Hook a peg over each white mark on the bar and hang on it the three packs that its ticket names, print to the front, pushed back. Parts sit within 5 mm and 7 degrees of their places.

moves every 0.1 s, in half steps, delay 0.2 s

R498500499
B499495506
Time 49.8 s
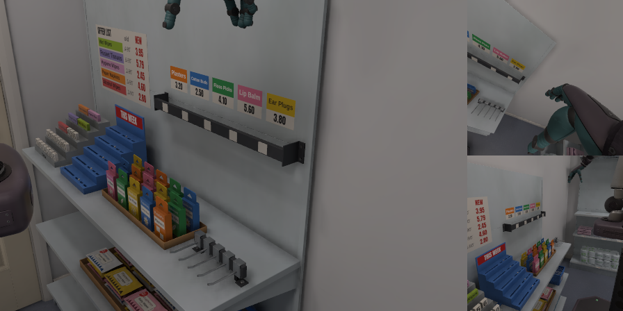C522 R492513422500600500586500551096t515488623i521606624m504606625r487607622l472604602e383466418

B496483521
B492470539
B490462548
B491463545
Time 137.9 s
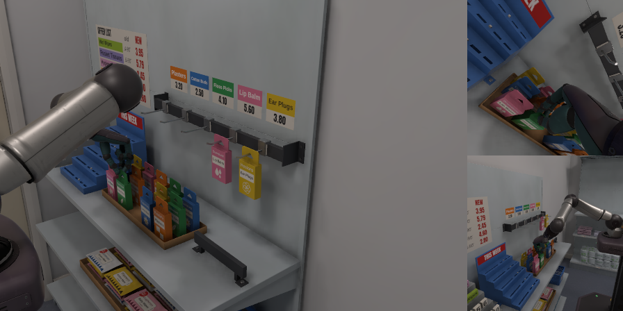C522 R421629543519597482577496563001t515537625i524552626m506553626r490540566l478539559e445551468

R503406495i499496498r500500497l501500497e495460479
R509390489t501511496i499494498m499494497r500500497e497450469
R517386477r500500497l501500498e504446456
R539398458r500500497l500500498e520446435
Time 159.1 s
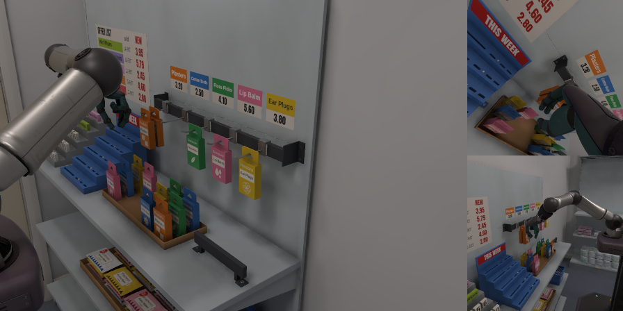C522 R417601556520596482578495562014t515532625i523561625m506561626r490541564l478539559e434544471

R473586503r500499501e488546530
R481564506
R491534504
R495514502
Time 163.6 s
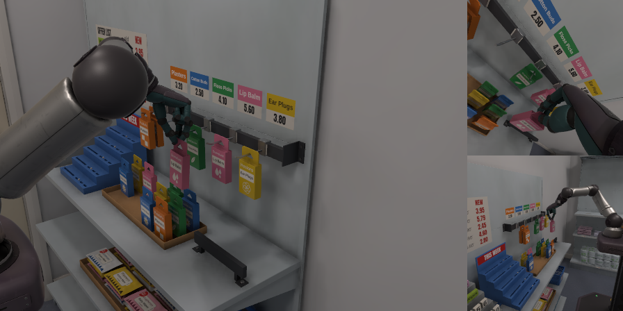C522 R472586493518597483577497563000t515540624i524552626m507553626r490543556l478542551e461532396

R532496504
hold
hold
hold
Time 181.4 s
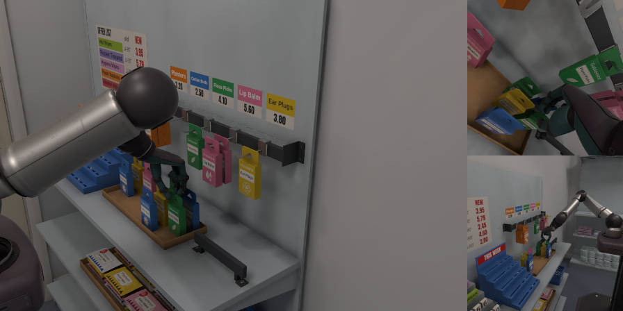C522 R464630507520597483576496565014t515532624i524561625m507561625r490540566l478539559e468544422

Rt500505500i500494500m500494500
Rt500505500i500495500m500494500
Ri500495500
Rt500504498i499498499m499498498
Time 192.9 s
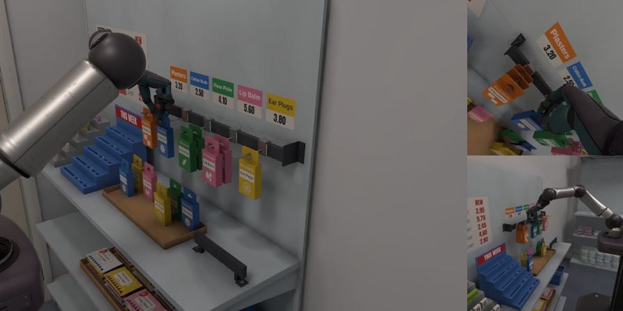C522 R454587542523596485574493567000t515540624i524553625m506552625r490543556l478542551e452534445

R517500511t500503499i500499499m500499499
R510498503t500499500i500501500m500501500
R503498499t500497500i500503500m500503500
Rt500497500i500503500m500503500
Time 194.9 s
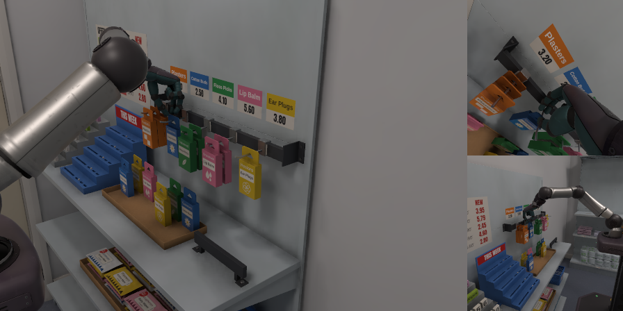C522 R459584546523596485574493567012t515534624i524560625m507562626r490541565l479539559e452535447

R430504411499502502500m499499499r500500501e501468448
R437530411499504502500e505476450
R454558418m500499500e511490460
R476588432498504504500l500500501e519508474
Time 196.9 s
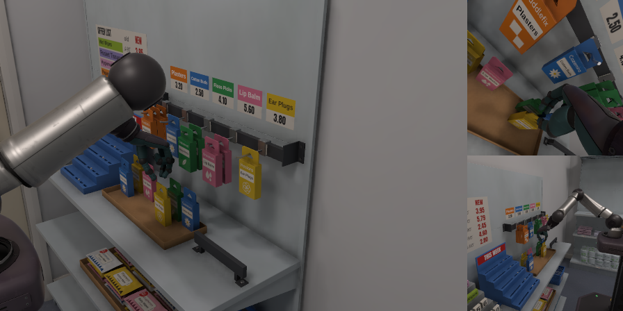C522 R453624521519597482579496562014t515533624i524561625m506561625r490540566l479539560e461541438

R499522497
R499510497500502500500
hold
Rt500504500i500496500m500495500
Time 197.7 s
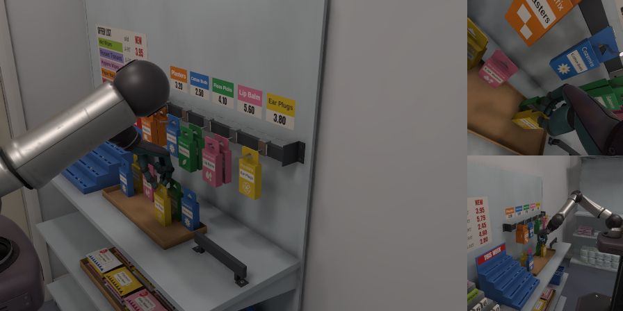C522 R453629521518597482579496561007t515536624i524558625m506557625r490540566l479539560e462544440

Rt500503500i500496500m500495499
R499494497t500499500i500495500m500499499
R499478497t500502499i499500500m500498499
R499460497t501507498i499499499m499497499r500500498l500500498
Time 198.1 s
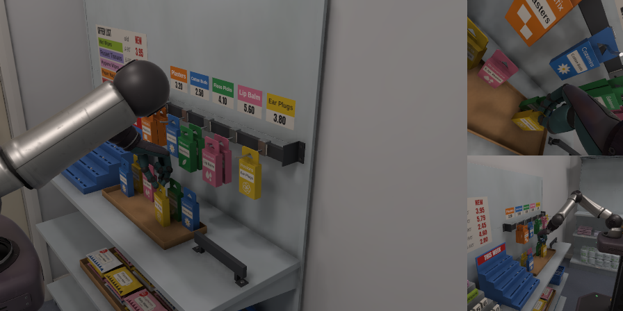C522 R453629521518597482579496561001t515538624i524554625m507553626r490540566l479539560e462544440

R495444493t501512496i499498498m499495498r500500497l501500497e493474480
R492438489t501512496i499496498e492472477
R492442482i499495498m500495497r500500497l501501497e492472473
R497446476500498500500t501509497m500494497r500500497e493470467
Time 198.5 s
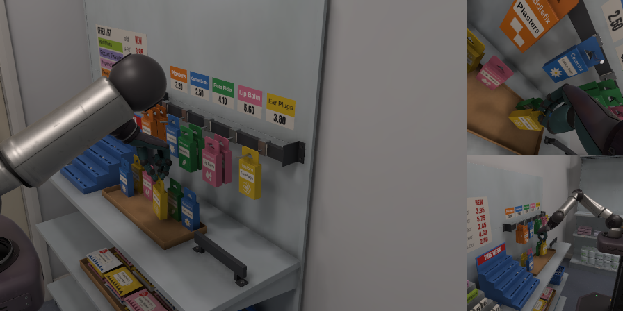C522 R453623521518597482579496561000t515539624i524554625m506552625r490540564l479539558e461541438

R516444454l500500498e500466438
R536442431r500500497l500500498e502462410
R555440412e502462385
R564442405500498500500t500510497m499495498r500500497l500501498e499466374
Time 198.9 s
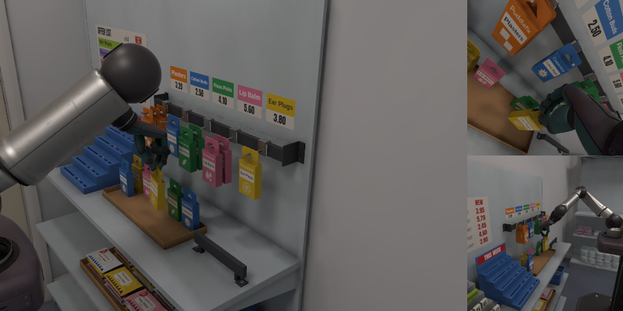C522 R453613516519597482579496562000t516539624i524554625m507552625r490540561l479540555e460536432

R569444403e493472371
R571444404e487480370
R571444404r500501498l500501498e482488371
R569444403e479496377
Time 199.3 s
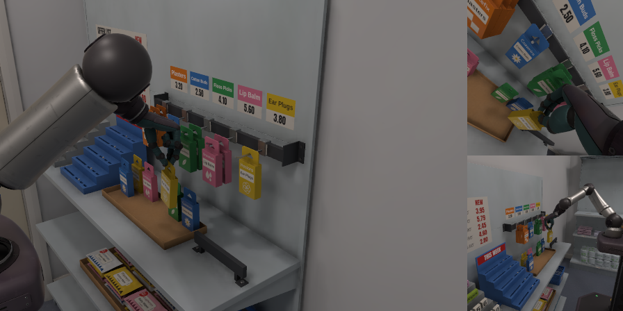C522 R465603500519597482578496562000t515539624i524554625m506552626r490540558l479540553e460530411

R568444405500498500500e477502380
R570446406r499502499l500501499e474508385
R571448413e475516400
R571454425e481520419
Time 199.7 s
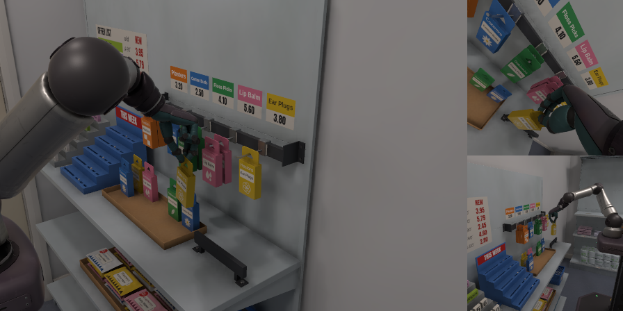C522 R477594484519597483578496563000t515540624i524554625m506552626r491541557l478541551e457528389

R573464451e493520450
R573474476498498499500e506518481
R565484497
R552490506
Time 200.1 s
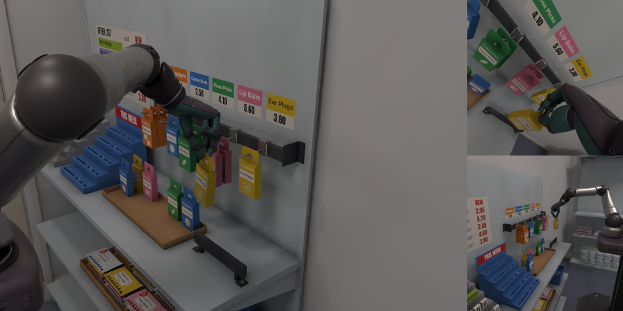C522 R489586472519597483577496563000t515540624i524554625m506552626r490542556l478542551e454531374

R531496506
hold
hold
hold
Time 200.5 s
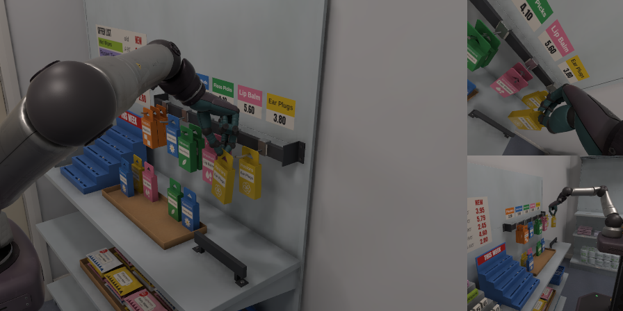C522 R498585473519597482577497564000t515540624i524554625m506552626r490542556l478542551e456533374

hold
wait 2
R497500501
hold
hold
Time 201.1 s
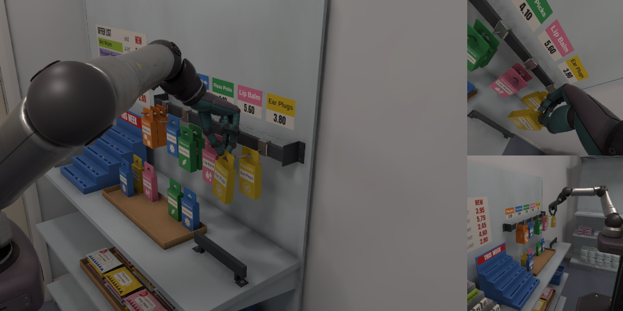C522 R498585473519596482577496564000t515540624i524554625m506552626r490542556l478542551e456533374

R497498501
Rt499509497i499496499r500501500
hold
hold
R500498500499498497500
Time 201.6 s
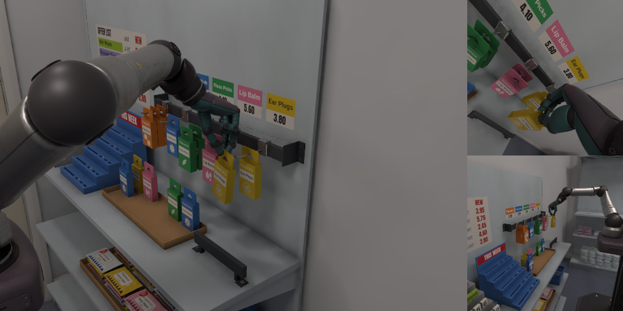C522 R498585473519596482577496564000t515539624i523554625m506552626r490543556l478542551e456533375

R501500503496494495500
R503500504493490492500
R503500506491488491500
R503500506492488489500
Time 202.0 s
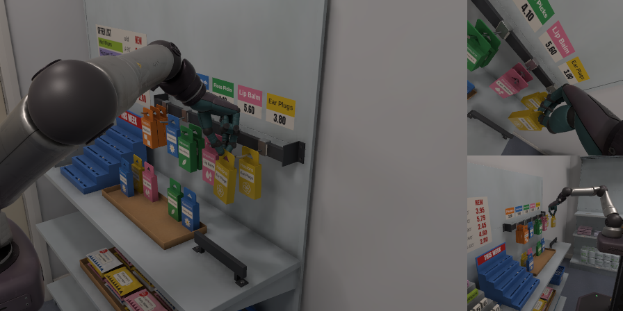C522 R499585473521596481576496565000t515539624i523554625m506552626r490543556l478542551e456533375

R505500507492490489500
R509502509496492491500
R514502512497494494500e511508513
R519504515
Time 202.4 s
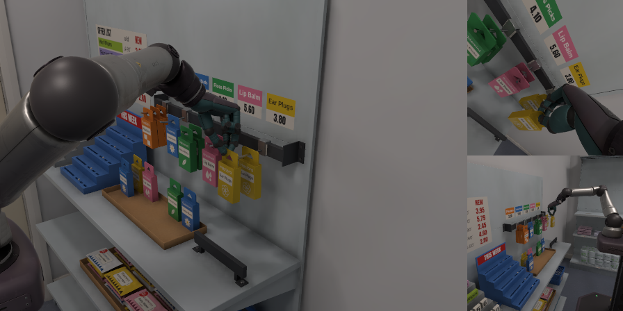C522 R500585475528593478571495571000t515539624i523554625m506552626r490543556l478542551e456532376

R521506516
R518508517
R516510513t500507498i499497499m500496498
R510508510t500502499i500499499m500499499
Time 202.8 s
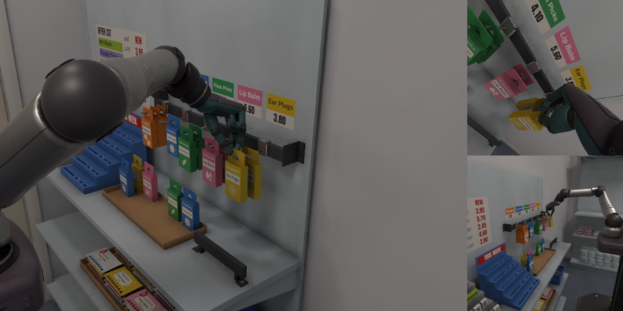C522 R503587477530593478569494572000t515539624i523554625m506552626r490543556l478542551e458534379

R504504505t500499500i500501500m500501500
Rt500497500i500503500m500503500
Rt500497500i500504500m500503500
hold
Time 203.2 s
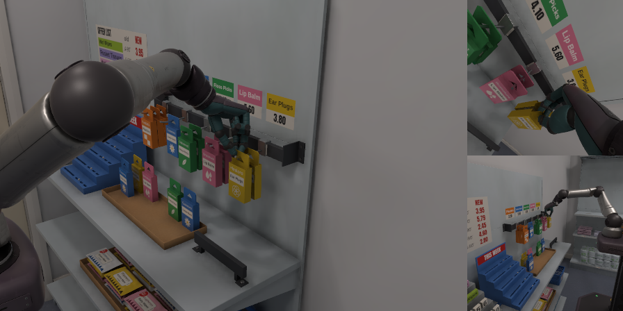C522 R505588479530593478569494572001t515538624i523554625m506553626r490543556l478542551e460534381

Rt500499500m500504500r500499502l500499501
Rr500500504l501498505
Rr500499504l500498504
hold
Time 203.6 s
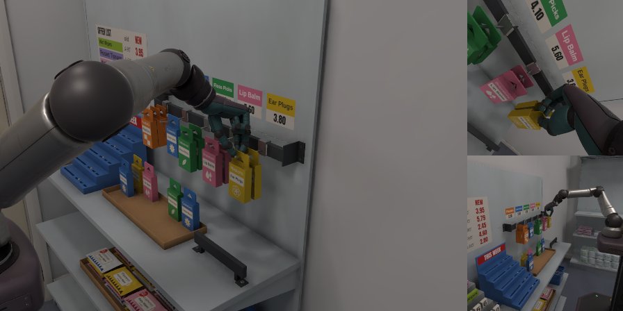C522 R505588479531593478569494572007t515536624i523558625m506557626r490542557l478542551e460534381

Rr500497504l500500502
hold
hold
Rr500500502l500500502
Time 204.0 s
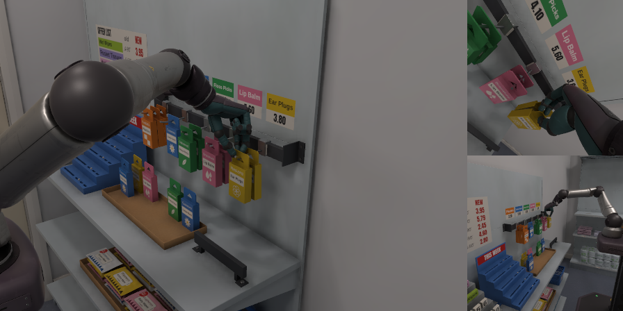C522 R505588479531593478569494572008t515535624i523558625m506558626r490540562l478540555e460534381

Rr500501501
Rr500501501
R496490498t500498500i500502500m500502499l501500501
R495472497r500500501
R481460497t500496500i500504500m500504500r500500501e489488496
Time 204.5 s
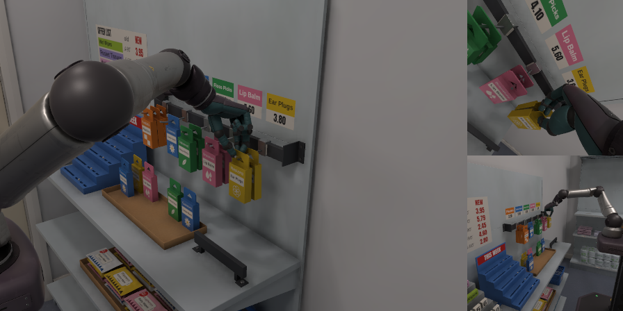C522 R505588479531593478569494572008t515535624i523558625m506558626r490540564l478540558e460534381

R458464497503502499500r500500501l500499501e484482491
R428480499506502497500e478478490
R400496504509504496500e472472494
R386514517512504495500e476470510
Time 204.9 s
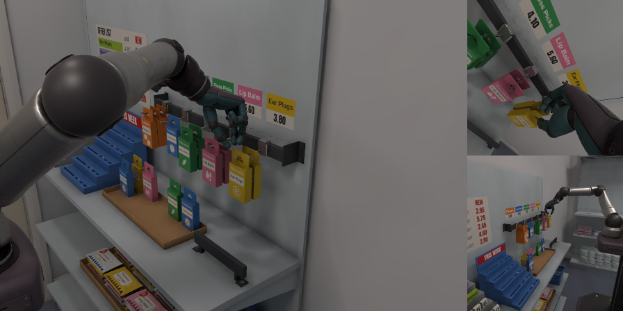C522 R501582479531593479570493572015t515532624i523562625m506562625r490540566l479539559e458532380

R389534539513506493500e489472537
R401550560516506493500l501500501e504478568
R413562571516506493500e512484591
R417566575516506493500e516490607
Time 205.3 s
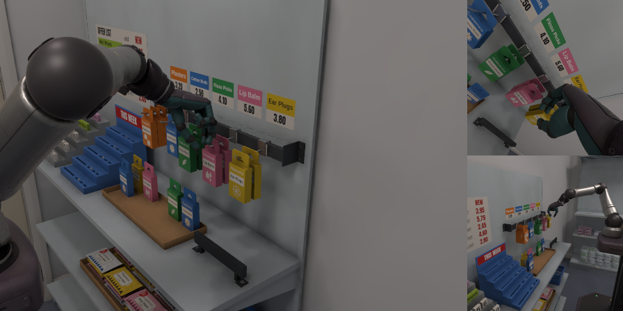C522 R483585483534593484571486569016t515531624i523562625m506562625r490540566l478539559e454527381

R421566577516506493500e519498620
R420566579516504493500e517508630
R420566579516504493500e515520638
R426568580514504492500e512534644
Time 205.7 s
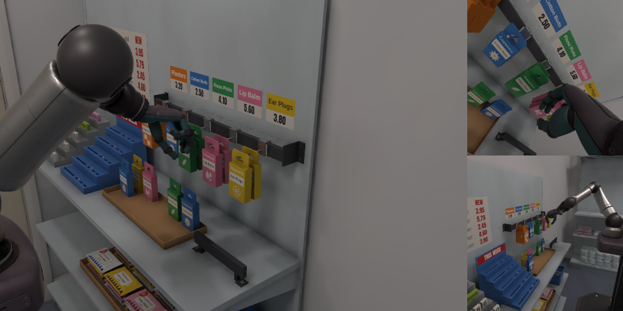C522 R469597497538592491573476564016t515531624i523562625m506562625r490540566l479539560e456525399

R439572583514504492500e509548644
R460576585514504492500e508560635
R488578585513504493500e509566617
R505570574510504494500e507562591
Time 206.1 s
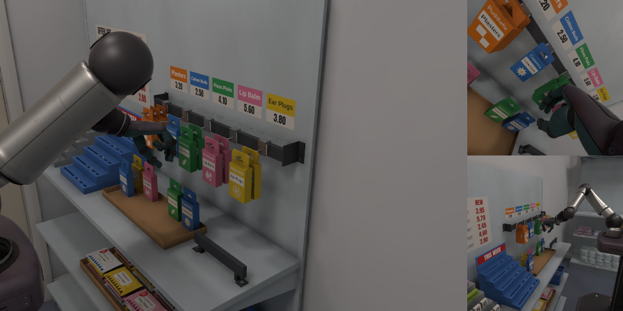C522 R458609512542591498573468560016t515531624i523562625m506563625r490540566l479539560e459530423

R515556556507502495500e505552565
R512536536
R506518517504500497500
hold
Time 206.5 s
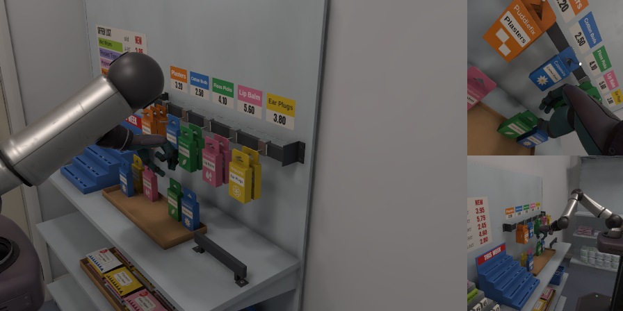C522 R458621525545589502573462557016t515531624i523562625m506563625r490540566l479539560e460541440

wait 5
R502498496
hold
hold
hold
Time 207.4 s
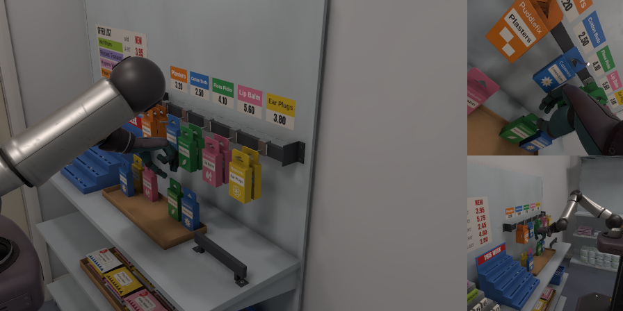C522 R459622526546589503573461557016t515531624i523562625m506563625r490540566l479539560e460543443

R504514500
R510530503
R511542504
R509540505
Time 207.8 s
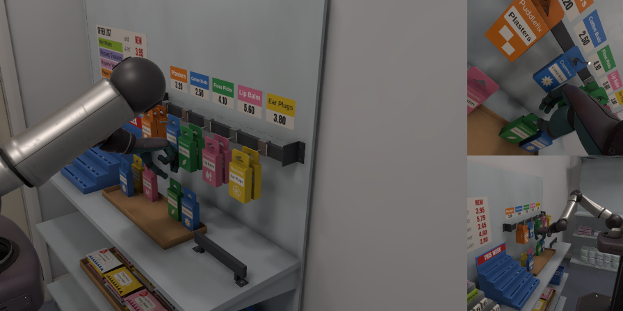C522 R460624526546589503573461557016t515531624i523562625m506563625r490540566l479539560e460543443

R506526501
R503512499
hold
Rt500504500i500496500m500495500
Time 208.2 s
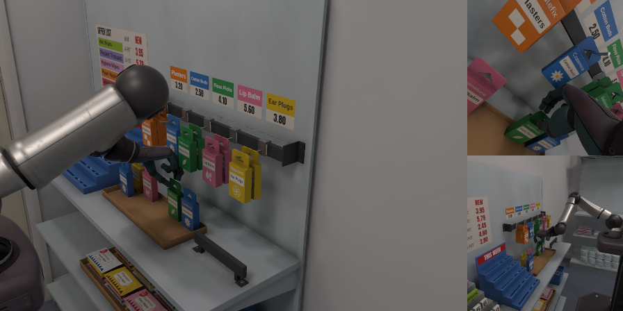C522 R461630527546589503573461557016t515531624i523562625m506563625r490540566l479539560e461547446

hold
Rt500504500m500495500
Rt500504500i500496500m500495500
Rt500504500i500496500m500495500
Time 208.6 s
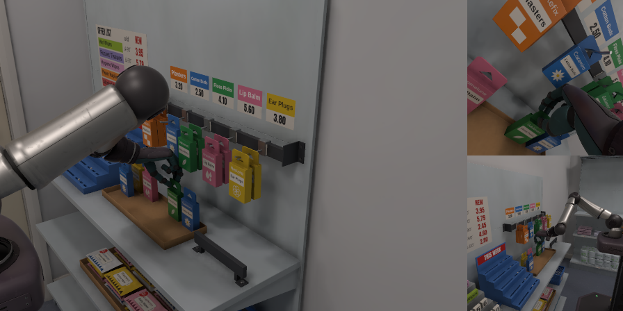C522 R461630527546589503573461557009t515534624i524559625m506558625r490540566l479539560e461547446

Rt500504500i500496500m500495500
Rt500504500i500496500m500495500
Rt500499500i500496500m500500499
Rt500502499i500499500m500497498
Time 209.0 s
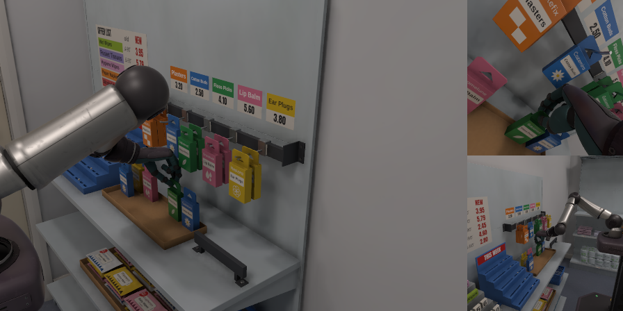C522 R461630527546589503573461557002t515538625i524555625m507554626r490540566l479539560e461547446

Rt501507498m499496498r500500499l500500499
Rt501512497i499498499m499494498r500500497l500500497
Rt501513496i499496498m499494497
R497496496t501511496i499495497r500500497l501500497
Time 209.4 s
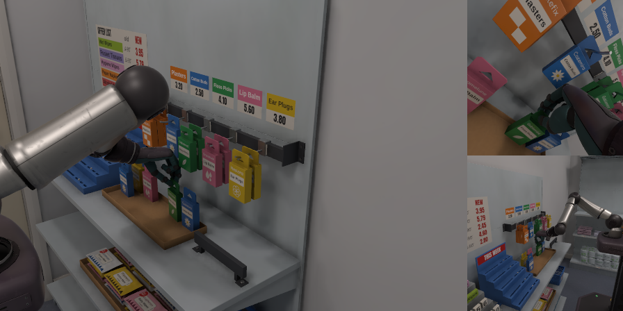C522 R461630527546589503573461557000t515538624i524554626m506553626r490540565l479539559e461547446

R488484489t501511496i499494497m500493497r500500497l501501497e502496492
R478468479499500502500
R465450467498500504500r500500497l500500498
R456434460497500505500r500500497l500500498
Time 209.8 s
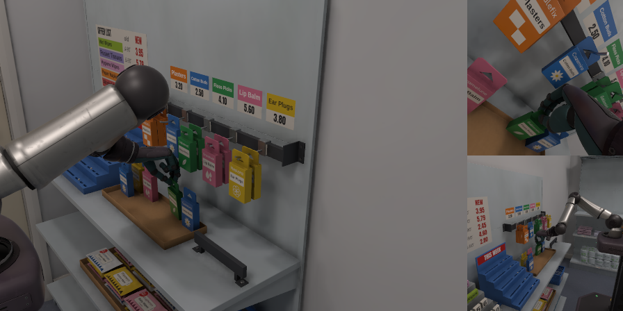C522 R460629527546589503573461557000t515540624i524553625m507553626r490540561l479540555e461547445

R457414454493498508500e486440451
R463398450492498510500e485432432
R484386450491498511500i499495499r500501498l500501498e484430413
R501380453491498511500e482436404
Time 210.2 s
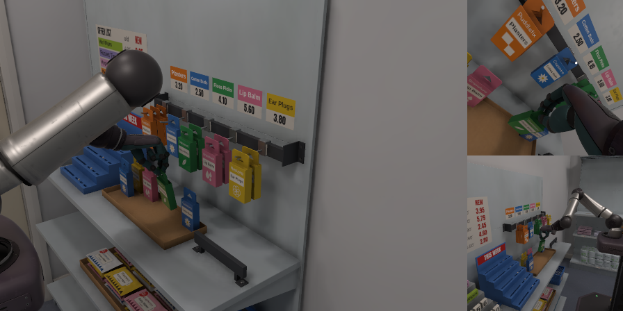C522 R453617520542591501574465558000t515540624i524553625m507552626r490540559l479540553e459540440

R516378459490498510500e483444402
R524382465490498510500r499501499l500501499e486458410
R536404484492498510500
R546432503495498509500
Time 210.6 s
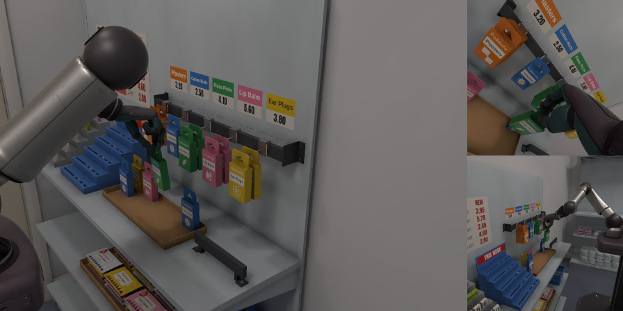C522 R453597512537593497575473560000t515539624i524553625m507552626r490541557l478541551e457528424

R550462516i498495498r500502499
R546480521
R529492514
hold
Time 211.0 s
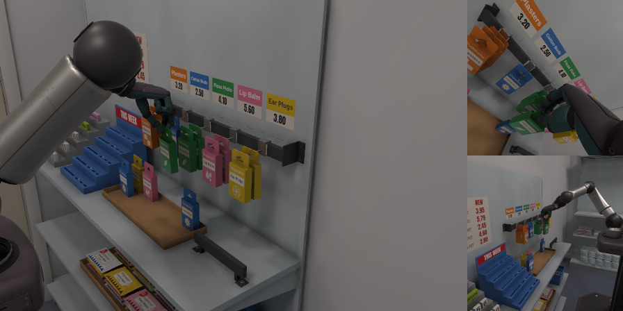C522 R461586513532595494575478562000t515539624i524553625m507552626r490542556l478542551e456526415

hold
hold
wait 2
R504498502497496501500
R508500507494490503500e513514501
